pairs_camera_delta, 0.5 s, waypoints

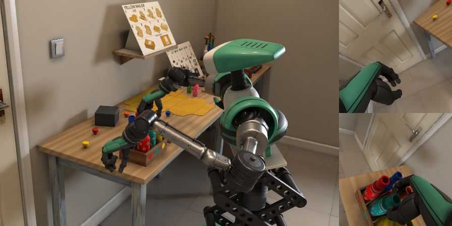R -86 20 1670, -7 93 36, -99 -3 -13, 46, tips 14 15 124, 24 77 126, 6 77 125, -10 41 59, -21 39 54. L -174 181 1241, -5 93 36, 94 17 -30, 13, tips 15 -33 124, 24 -61 125, 6 -61 125, -10 -40 66, -21 -40 59. Base. Camera 822, 5 -93 -36

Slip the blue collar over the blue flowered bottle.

R: position x=-21 y=-65 z=+67 rotation rx=+0.1 ry=+0.0 rz=-0.1 grip=-1 thumb thumb_x=+0 thumb_y=+1 thumb_z=+0 index index_x=-1 index_y=+0 index_z=+0 middle middle_x=+0 middle_y=+0 middle_z=+0 ring ring_x=+0 ring_y=-1 ring_z=+7 little little_x=+1 little_y=+0 little_z=+4 | L: position x=+0 y=+1 z=+0 rotation rx=+0.4 ry=+0.4 rz=+0.3 thumb thumb_x=+0 thumb_y=+1 thumb_z=+0 middle middle_x=+1 middle_y=+1 middle_z=-1 ring ring_x=+0 ring_y=+0 ring_z=+0 little little_x=+0 little_y=+0 little_z=+0 | base forward=+0 left=+0 turn_left=+0.0
